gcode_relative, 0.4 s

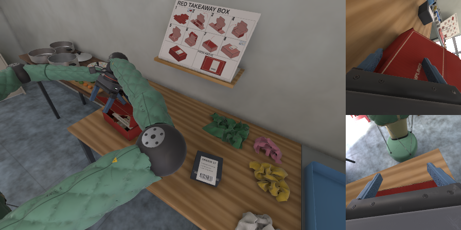R 628 34 1005, -63 1 -78, 2 100 0, 108. L 806 74 898, -1 -87 -49, -71 -34 62, 95. Base. Camera 395 -571 1475, 60 45 -66, 66 -75 8

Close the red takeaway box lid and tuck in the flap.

T1 G91 G1 X-1.3 Y-0.7 Z0.9
T2 G91 G1 X-1.3 Y-0.8 Z1.2
M100 (base) 0.1 0.1 0.0
